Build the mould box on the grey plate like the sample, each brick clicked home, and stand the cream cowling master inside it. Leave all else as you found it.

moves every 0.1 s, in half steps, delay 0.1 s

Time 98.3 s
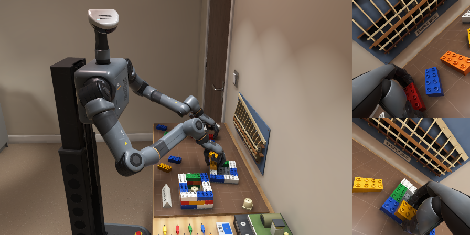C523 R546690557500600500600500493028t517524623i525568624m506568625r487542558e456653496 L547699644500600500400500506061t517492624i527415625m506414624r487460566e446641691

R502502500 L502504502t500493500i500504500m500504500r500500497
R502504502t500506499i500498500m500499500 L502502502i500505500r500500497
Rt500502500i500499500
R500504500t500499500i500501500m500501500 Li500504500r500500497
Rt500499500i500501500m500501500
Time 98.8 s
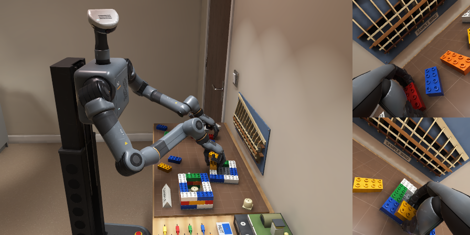C523 R546690558500600500600500493029t516523624i525568624m506568625r487542558e457653497 L547699644500600500400500506060t517492624i527415625m506415624r487460561e445641691

Rt500498500i500502500m500502500 L500502502
Rt500497500i500503500m500503500 Lr500499499
Rt500495500i501506500m500506500r500500501
Rr500499504
Rm500504500r500499505 Lr500499499
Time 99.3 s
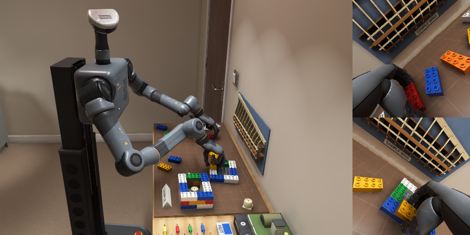C523 R546690557500600500600500493040t516518624i526574624m506574625r487542560e456654497 L547699644500600500400500506060t517492624i527415625m506415624r487459559e445641691

Rr500499505
R502498502r500499504
R502496502r500499503
R500494500
R500482500r500500501
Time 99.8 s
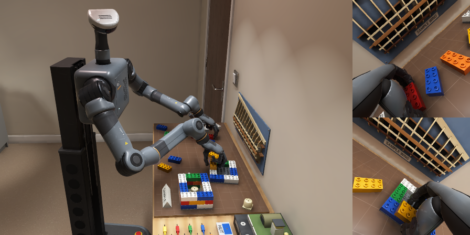C523 R546690558500600500600500493042t516517624i526576624m506576625r487540566e457654497 L547699644500600500400500506060t517492624i527415625m506415624r487458558e445641691

R500472500
R500468502
R502472500
R517482497
R529492495
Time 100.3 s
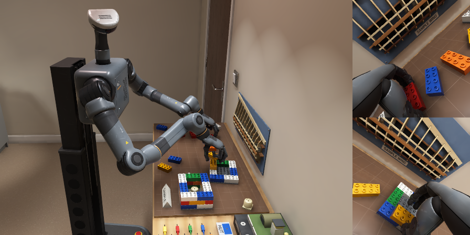C523 R547683557500600500600500493042t516517624i526576624m506576625r487540566e458653497 L547699644500600500400500506060t517492624i527415625m506415624r487458558e445641691

R535500497
R533504497
R521514497
R508522499
R500526500e498500498
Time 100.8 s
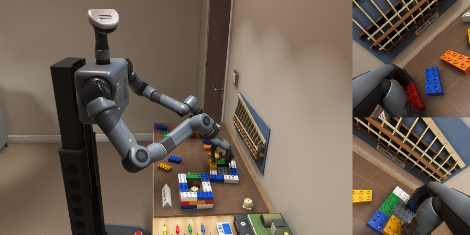C523 R554684557500600500600500493042t516517624i526576624m506576625r487540566e462651499 L547699644500600500400500506060t517492624i527415625m506415624r487458558e445641691

R498528500
R496536499t501501500
R496544497
Rt502501501
R497540495t503501501
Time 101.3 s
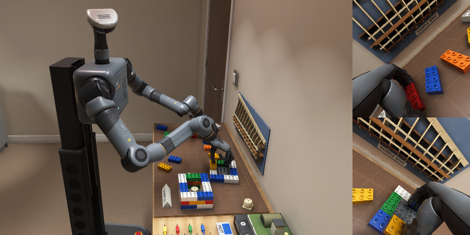C523 R554686557500600501600500494042t515517623i526576624m506576625r487540566e462650499 L546699644500600500400500506060t516492624i527415625m506415625r487458558e445641691

hold
Rt504500501
hold
Rt505500501
Rt505500502 L509504497
L512506498
hold
R498540498t505500501
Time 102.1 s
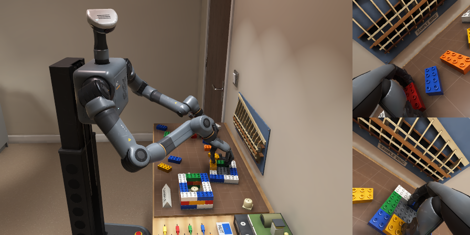C523 R554686557499600501600501494041t516518624i526576624m506576625r487540566e463650499 L547699644500600500400500506060t516492624i527416625m506415625r487458558e446641691

R498540500
hold
R498538500 L508504501
R498512500t505499501 L508492499
R498478498 L507474497
R499456478499494496500t504498501 L505450479
R491450452501484496500t499500500 L502432452
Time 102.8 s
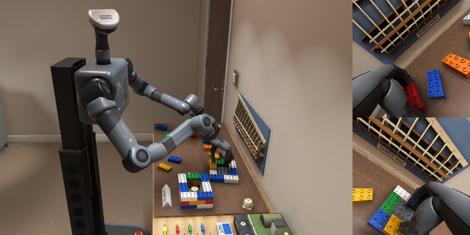C523 R554682555499600500600501496042t521517625i526576624m506576625r487540566e462650497 L548694642500600500400500506060t516492624i527416625m506415625r487458558e447640692

R483468428500470498500t497500499 L499434419
R485482415500456500500t496500499 L499450392
R488492409502448500500e459458415 L505466381e563522447
R490498411502444500500 L507482378500502502500
R487502417502444500500 L505494379
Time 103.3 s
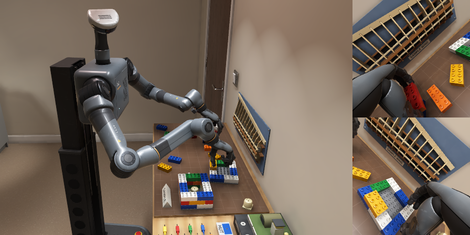C523 R551677535500600500595500530042t517517624i526576624m506576625r487540566e455644480 L549681618500600500400500506060t516492624i527416625m506415625r487458558e458643684

R488504425502448500500 L501500379
R489504442502460500500 L501506377
R494504463500472500500 L503510379
R499506482500484500500 L504514387t502493500
R501502496 L504514399e534500424
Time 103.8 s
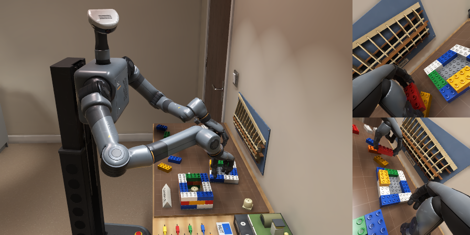C523 R549678520500600500577500564042t517517624i526576624m506576625r487540566e449633468 L551683581499600500400499506060t516492624i527416625m506415625r487458558e475650656

L502512421
L500508447
L500504474
L499502492500502500500
R500500500
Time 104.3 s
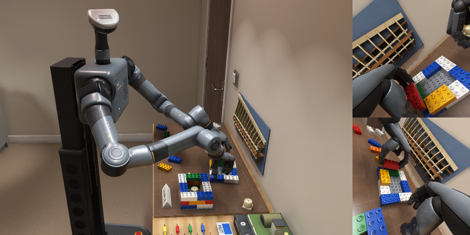C523 R549678520500600500576500565042t517517624i526576624m506576625r487540566e449633468 L552685569500600500400500507060t517492624i527416625m506415625r487458558e479649647

hold
hold
hold
L498498500
R498500498 L496498501t499493500
L495498503
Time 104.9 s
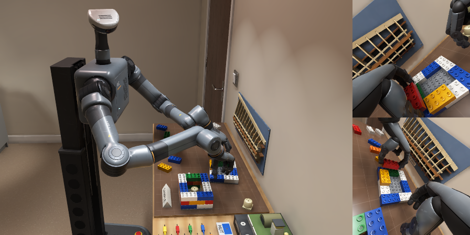C523 R549678520500600500576500564042t517517624i526576624m506576625r487540566e449633468 L551685569500600500400500507060t517492624i527416625m506415625r487458558e479649647

R500500500
hold
hold
L496510501
L493520503500498500500
L495526503
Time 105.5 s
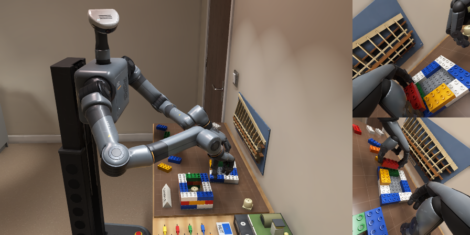C523 R549678519500600500576500564042t517517624i526576624m506576625r487540566e449633468 L551685569500600500400500507060t516492624i527416625m506415625r487458558e479650647

L500524502
L500520500
L498514498t502493500
L497508495
L497504495
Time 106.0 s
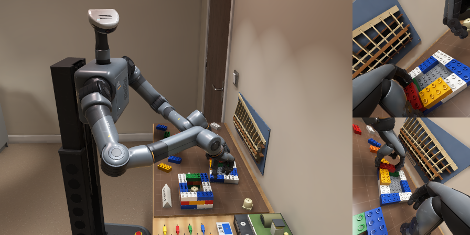C523 R549678519500600500576500564042t517517624i526576624m506576625r487540566e449633468 L550691569500600500400500507060t516492624i527416625m506415625r487458558e477651647

L500504498
L502504498
L504502499
Lt501494500i500502500m500502500
Lt500498500i500501500m500501500
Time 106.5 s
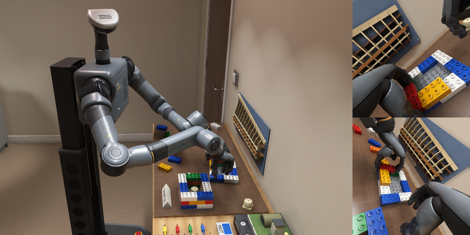C523 R548678519500600500576500564042t517517624i526576624m506576625r487540566e449633468 L550692569500600500400500507060t517492624i527416625m506416624r487458558e477651646

L500504500t501500500i500499500m500499500
L500502500t500501500i500498500m500498500
L500496502t500501500i500497500m500497500
L500484502t500502500i500497500m500497500
L500474500t500499500i500503500m500503500r500502509
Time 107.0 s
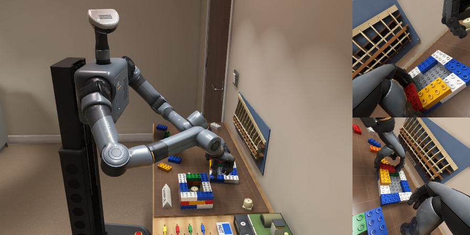C523 R549678519500600500576500564042t517517624i526576624m506576625r487540566e449633468 L550691569500600500400500507064t517494623i527414625m506414624r487458558e477651647

L502470500i499509500m500510500
L504472501t500496500i500501500m500501500r500501507
L508480501t500491500i500501500m500501500r500499499
L512490500t500495500i500504500m500504500r500500501
L518498499t500495500i500505500m500505500r500500501e512490500
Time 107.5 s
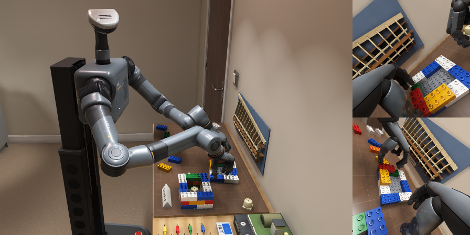C523 R549678519500600500576500564042t517517624i526576624m506576625r487540566e449633468 L552685569500600500400500506053t517488623i527418625m506418625r487460565e479650646

L520500501t500496500i500505500m500505500
R500500500 L520500501t500496500i500503500
L518500501t500499500i500501500m500501500
L516502501498500498500t500496500i500503500m500503500r500500499
L512506500t500499500i500501500m500501500r500500499
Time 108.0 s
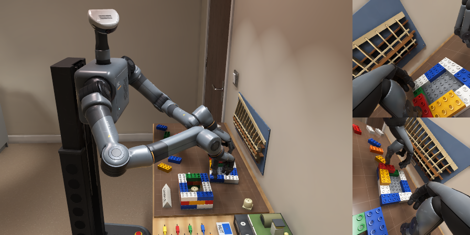C523 R549678519500600500576500564042t517517624i526576624m506576625r487540566e449633468 L557685569500600500400500506045t517485623i526423625m506423625r487460567e481648645

L508512499t500497500i500502500m500501500
L504520501t500499500i500499500m500499500r500500501
L500524500r500500501
L498528500
L496536501t501500500
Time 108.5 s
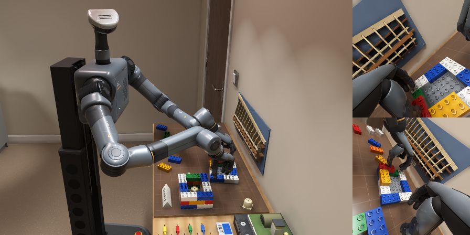C523 R548678519500600500576500564042t517517624i526576624m506576625r487540566e449633468 L558688569501600499400501507041t516482623i526424625m506424625r487460567e481648645

L497540504
L499540504
Lt502502502
hold
Lt502503502
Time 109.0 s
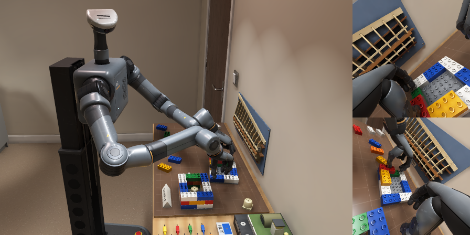C523 R548678520500600500576499564042t517517624i526576624m506576625r487540566e449633468 L558688569500600499400500507041t516481623i526424625m506424625r487460567e481648644

R506502499 L499538504
R506492499e500486498 L499528504t503503502e491496503
R506476499e500470500 L499512504t503504502e491480503
R506462499e502458500 L500492502e491466503
R502458500e500456500 L498474502e493460503
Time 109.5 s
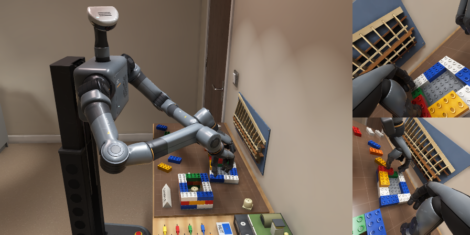C523 R549673519500600500576500564042t517517624i526576624m506576625r487540566e449627468 L558688569499600500400499507043t518484625i526424625m506424625r487460567e480644644

R498460500e500458500 L498462502t500501499e498460502
R496470501e500470500 L496470501t499498499e498470500
R500488502 Lt498498499
hold
hold
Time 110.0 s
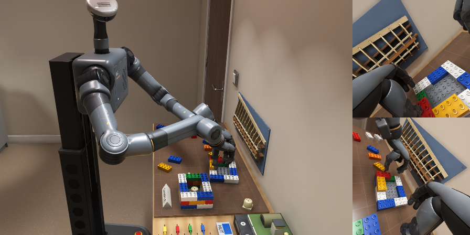C523 R548667520500600500576500564042t517517624i526576624m506576625r487540566e449621468 L557682569500600500400500507043t517483624i526424625m506424625r487460567e480638645

L502498500
hold
R497498504 L495498505500502500500
R499500516 L489500517500510500500
R503502535 L479500533500522500500
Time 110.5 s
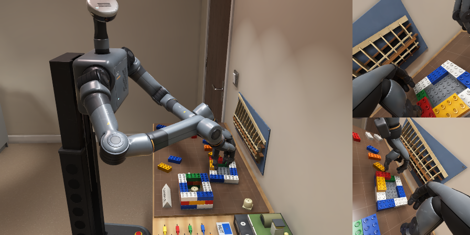C523 R549667521500600500577500564042t517517624i526576624m506576625r487540566e449622468 L556682570500600500400501510042t517483624i526424625m506424625r487460567e479638647

R504504563 L464500559502536500500
R505508586 L451502579502548500500
R504510600 L441502594500556500500
R503516606 L435502601500558502500
R506520604 L435504601500556502500e452430622
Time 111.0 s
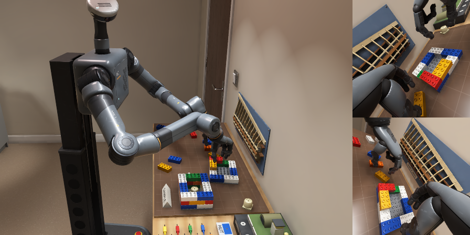C523 R549669540500600500576500564042t517517624i526576624m506576625r487540566e455626475 L544682589501600500412501547042t517483624i526424625m506424625r487460567e470635669

R506524600 L436506597500550500500e454416610
R506528600 L436508597500538502500e447416593
R504532600 L433508601502524502500e441416580
R504536600 L435508603500512502500e435416567
R503540596 L435512601500504502500e433418554
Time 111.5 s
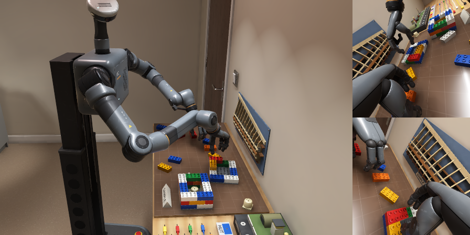C523 R551678571499600500577500564042t517517624i526576624m506576625r487540566e466635495 L525684618501600500434500575042t517483624i526424625m506424625r487460567e451610700

R503542585 L436514599e436410545
R503542571498500500500 L438516596e448406532
R503532547 L444518588
R502522527 L452520575
R500510512 L465516553
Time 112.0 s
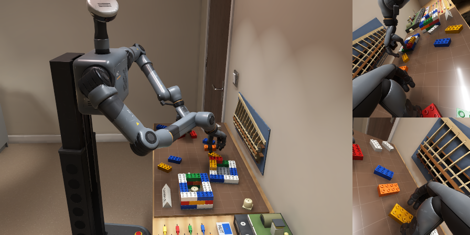C523 R551687588499600499576501564042t517517624i526576624m506576625r487540566e470637509 L508688643500600500434500575042t517483624i526424625m506424625r487460567e438588708

L479510533
R500500498 L490504515
L497502504
hold
hold
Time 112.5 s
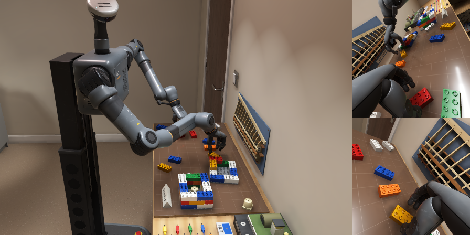C523 R551688588500600500577501564042t517517624i526576624m506576625r487540566e469637509 L505690647500600500434500576042t517483624i526424625m506424625r487460567e437584708

R502508502
R503518505502502498500
R503528505
R500532502
R500530500
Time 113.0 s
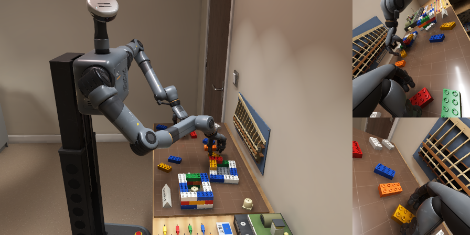C523 R552692589500600501577499564042t517517624i526576624m506576625r487540566e469638511 L505690647500600500434500575042t517483624i526424625m506424625r487460567e437584708

R500522500t500503500i500498500m500497500
R498514500t500509500i499492500m500491500
R498508498t500512500i499489500m500488500
Rt500502500i500499500m500499500
Rt500505499i500499500m500499499r500500499
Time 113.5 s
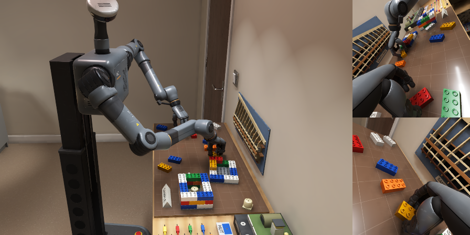C523 R552697589500600501577499564030t517523624i526570625m506570625r487540566e468639512 L505690647500600500434500575042t517483624i526424625m506424625r487460567e437584708

Rt500506498i500499499m500498498r500500497
Rt500507498i500496499m500496498
R500498500m500496499r500500497
R500486500500506500500r500500497
R502468498500516500500t501506499
R506446489500526500500r500500497
R514428476500536500500
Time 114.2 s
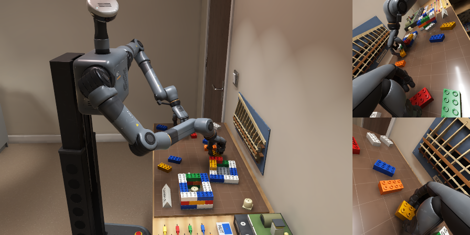C523 R552692588500600501582499557028t517525623i526569624m506569624r487540561e467640512 L505690647500600500434500575042t517483624i526424625m506424625r487460567e437584708

R526432451498542500500
R536446429498544500500r500501498
R544472414500544500500
R547494408500544502500
R544510414498542502500
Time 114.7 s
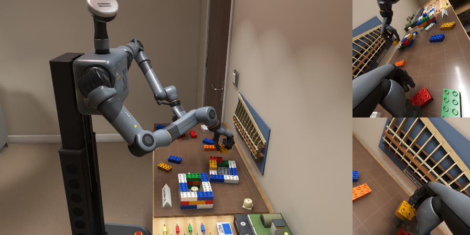C523 R561679571500600501598500521028t517525623i526569624m506569624r487541558e467639509 L505690647500600500434500575042t517483624i526424625m506424625r487460567e437584708

R540516425498538500500e507492497
R529516446498530500500
R518512464498520500500
R506506485
R501502494500502498500
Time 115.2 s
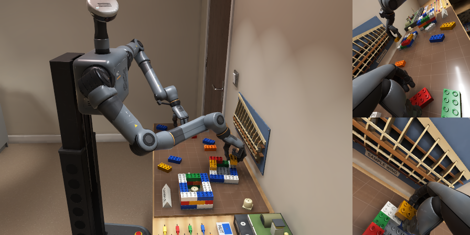C523 R570682556499600500600501493028t517525623i526569624m506569624r487541558e469638509 L505690647500600500434500575042t517483624i526424625m506424625r487460567e437584708

hold
R500498500
hold
hold
R500500502
R500498502
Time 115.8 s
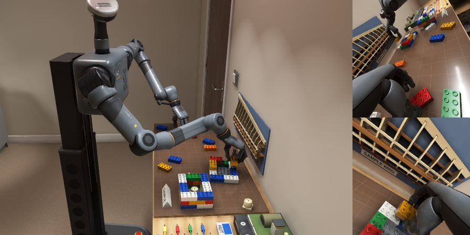C523 R570682556500600500600500493028t517525623i526569624m506569624r487541558e468638509 L505690647500600500434500575042t517483624i526424625m506424625r487460567e437584708

R500498502
hold
hold
hold
R500512500500498500500 L501508496
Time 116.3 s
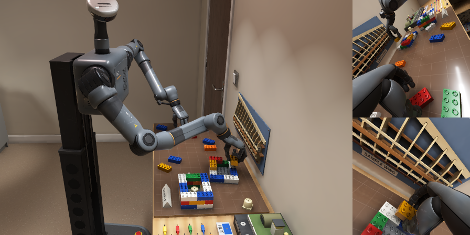C523 R570682556500600500600500493028t517525623i526569624m506569624r487541558e468638509 L505690647500600500434500575042t517483624i526424625m506424625r487460567e437584708

R500524500 L501518494500498500500
R500528500500498498500 L501528496
R500526500 L500532500
R500520500 L500528500
R500516500 L500518500t500497500i500503500m500503500
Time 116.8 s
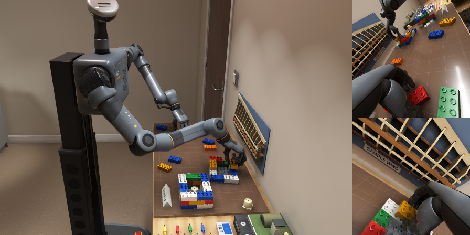C523 R570688556501600500600499494028t517525623i526569624m506569624r487541558e467639510 L505697646500600500434500575042t517483624i526424625m506424625r487460567e436592707

R498510502 L500510500t500491500i499509500m500508500
R496504499 L500506500t500488500i499512500m500512500
R498504498 Lt500497500i500502500m500501500
R501504494 L500502500t501494498i500503499m500502499r500500498
R503502496 L500504502t501493498r500500497
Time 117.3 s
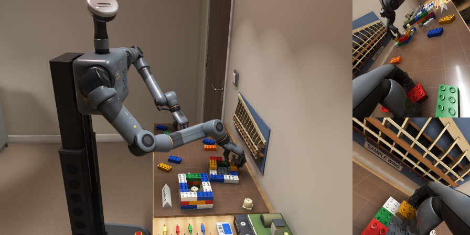C523 R570690556501600500600499494028t517525623i526569624m506569624r487541558e467640510 L505698646500600500434500575030t516477624i526431625m506430625r487460567e436594707

R504502499 L500504500t501492498i500505499m500504499
R504502501 L502504500r500500497
R500504500t500505500i500498500m500498500r500501500 L502502500500500500500r500500497
R500504500t500502500i500499500m500499500r500501500 L502502502r500500497
Rt500499500i500501500m500501500r500499500 Lr500500497
